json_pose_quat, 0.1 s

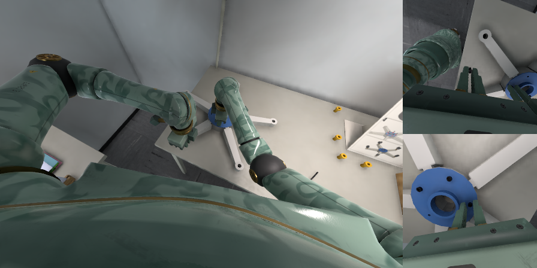R 479 -6 66, 1 1 -100, -100 -2 -1, 16. L 310 109 141, 0 0 -100, 97 -23 0, 8. Base. Camera 115 12 616, 45 9 -89, 19 -98 0
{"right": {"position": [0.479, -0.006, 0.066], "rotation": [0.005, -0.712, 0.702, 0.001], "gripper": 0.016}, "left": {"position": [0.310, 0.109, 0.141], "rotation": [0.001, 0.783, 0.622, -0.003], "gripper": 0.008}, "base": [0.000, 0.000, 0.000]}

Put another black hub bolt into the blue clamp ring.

{"right": {"position": [0.480, -0.006, 0.068], "rotation": [0.005, -0.865, 0.501, 0.002]}, "left": {"rotation": [0.001, 0.783, 0.622, -0.002], "gripper": 0.000}}
